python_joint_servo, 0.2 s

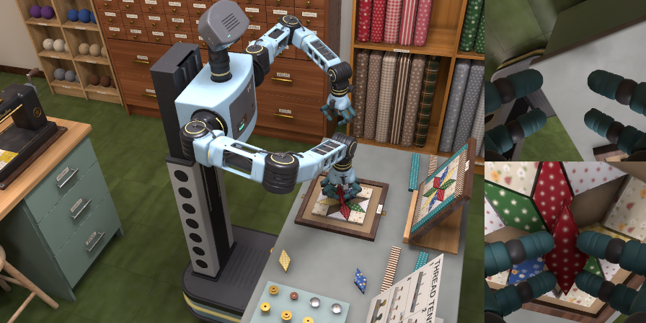R joints 89 17 -107 90 -91 73 51, 448 -18 51, -1 -1 -100, -92 -38 1, 15, tips 19 -15 109, 19 16 109, -19 16 109, -19 -15 109. L joints 92 89 -106 128 -99 79 17, 349 341 85, 0 0 -100, 92 -39 0, 30, tips 19 23 109, 19 -23 109, -19 -23 109, -19 24 110. Torso joints 647. Base. Camera 704 -1212 1250, -35 68 -64, 92 38 -10
right.servo_j([1.557, 0.291, -1.870, 1.579, -1.586, 1.274, 0.897])
right.gripper.move(0.015)
right.move_thumb(0.019, -0.015, 0.109)
right.move_index(0.019, 0.016, 0.109)
right.move_middle(-0.019, 0.016, 0.109)
right.move_ring(-0.019, -0.015, 0.109)
left.servo_j([1.604, 1.558, -1.848, 2.240, -1.724, 1.381, 0.301])
left.gripper.move(0.030)
left.move_thumb(0.019, 0.023, 0.109)
left.move_index(0.019, -0.023, 0.109)
left.move_middle(-0.019, -0.023, 0.109)
left.move_ring(-0.019, 0.024, 0.110)
torso.move(0.647)
base.move(0.000, 0.000, 0.000)

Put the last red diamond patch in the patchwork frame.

right.servo_j([1.521, 0.143, -1.859, 1.476, -1.594, 1.270, 0.951])
right.gripper.move(0.000)
right.move_thumb(0.019, -0.010, 0.106)
right.move_index(0.019, 0.009, 0.105)
right.move_middle(-0.019, 0.009, 0.105)
right.move_ring(-0.019, -0.009, 0.105)
left.servo_j([1.604, 1.558, -1.848, 2.241, -1.723, 1.381, 0.302])
left.move_index(0.019, -0.024, 0.109)
left.move_ring(-0.019, 0.024, 0.109)
